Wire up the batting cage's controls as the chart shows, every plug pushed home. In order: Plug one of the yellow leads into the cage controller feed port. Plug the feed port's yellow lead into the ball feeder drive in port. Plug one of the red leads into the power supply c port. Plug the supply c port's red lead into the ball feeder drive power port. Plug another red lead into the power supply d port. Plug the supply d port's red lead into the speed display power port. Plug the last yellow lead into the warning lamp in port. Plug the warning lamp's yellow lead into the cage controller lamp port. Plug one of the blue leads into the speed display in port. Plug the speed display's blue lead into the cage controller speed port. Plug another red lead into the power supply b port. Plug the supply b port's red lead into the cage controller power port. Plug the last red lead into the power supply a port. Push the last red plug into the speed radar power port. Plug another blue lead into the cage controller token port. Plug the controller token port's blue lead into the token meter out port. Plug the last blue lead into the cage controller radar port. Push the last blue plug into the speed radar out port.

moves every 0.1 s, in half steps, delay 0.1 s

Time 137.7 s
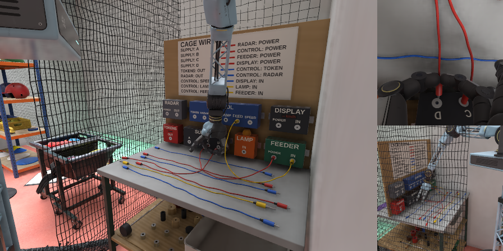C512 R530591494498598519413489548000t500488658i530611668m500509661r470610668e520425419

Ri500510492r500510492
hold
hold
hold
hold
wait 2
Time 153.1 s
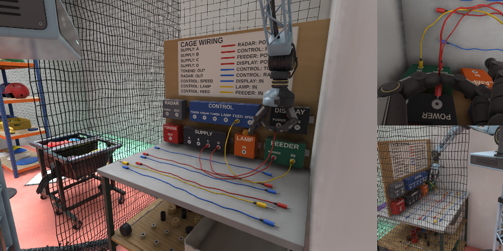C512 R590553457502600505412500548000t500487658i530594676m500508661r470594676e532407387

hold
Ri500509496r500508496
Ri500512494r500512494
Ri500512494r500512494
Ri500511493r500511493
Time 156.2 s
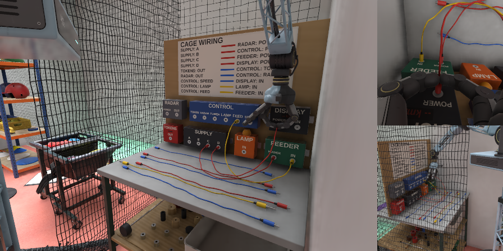C512 R593550462502600504412500548000t500487659i530626655m500508661r470624658e532410389

R507494519
R508494521501498498500
R507496519
R509494519t500505497r500504496
hold
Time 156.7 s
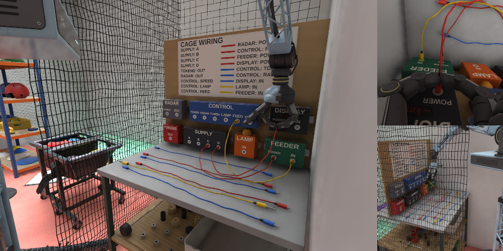C512 R593550463502600504412500547000t500487659i530626655m500508661r470624658e532410390

R505496512
R501498504r500504496
R499498504
R499498504t500504498
hold
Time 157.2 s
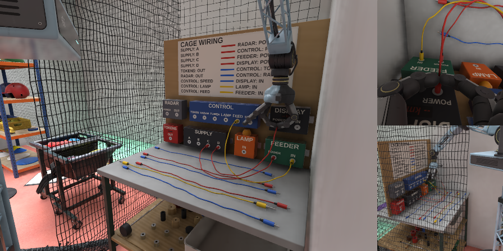C512 R593550463503600504412500547000t500486659i530626655m500508661r470626656e532409390

hold
R499498502t500501499i500498501m500504499r500499501
R497498497t500497498m500509498
R491494489t500494498i500499501m500512498r500499501
R484488476t500494498m500508500
R480476464t500497500m500502501
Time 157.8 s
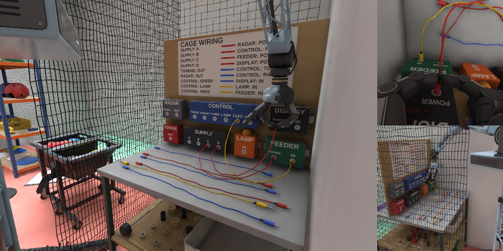C512 R592549461503600504412501547011t500483657i530625656m500517659r470625657e532408389

R474466456
R462456448502494501500
R448454444502488501500
R430466455504480501500
R409484476504476501500
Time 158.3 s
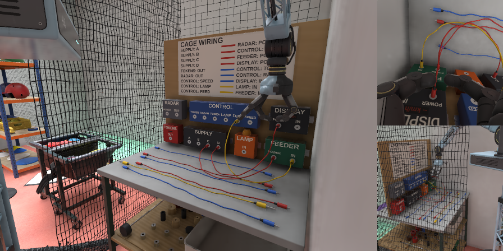C512 R582540449504600506409501542013t500481658i530625657m500517660r470625657e529392380

R395508501504472501500
R390520516504472501500
R388528523506470502500
R390528524506470502500
R388528523504470501500
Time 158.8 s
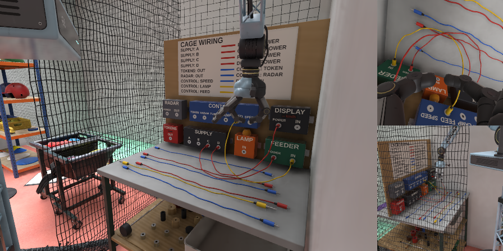C512 R555543450501599511402499518013t500481658i530625657m500517660r470625657e524382378

R390528524504472501500
R387530525503472503500
R388530523503470503500
R388528521503470503500
R390528524503470503500
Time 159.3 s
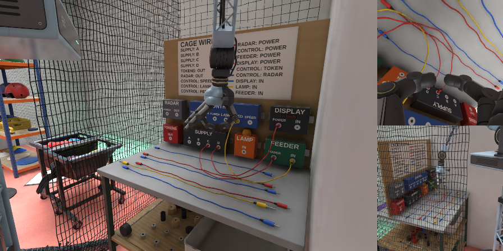C512 R526551456497599514400498492013t500481658i530625657m500517660r470625657e519380390

R390528524503472503500
R390528524501472503500
R388528523501470503500
R385528525499470502500
R388528523499470502500
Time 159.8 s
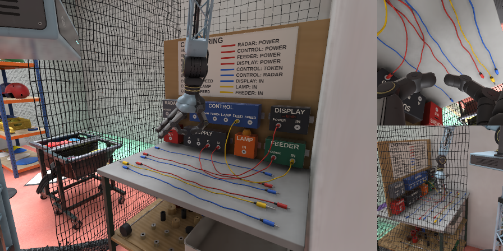C512 R498558462491599515406497466013t500481658i530625657m500517660r470625657e510381409

R390528524499472502500
R388528523499472502500
R388526523499470502500
R387526525497470501500
R390528524497470501500
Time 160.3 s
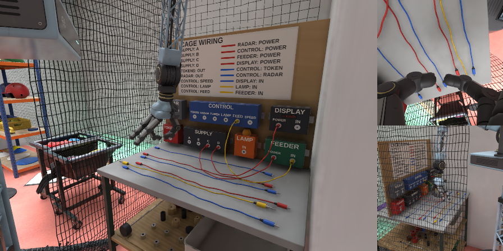C512 R466566468486598511420495441013t500481658i530625657m500517660r470625657e487384437

R388528523498470499500
R390528524498472499500
R387528525496472499500
R392530523496470499500
R404540518498472499500
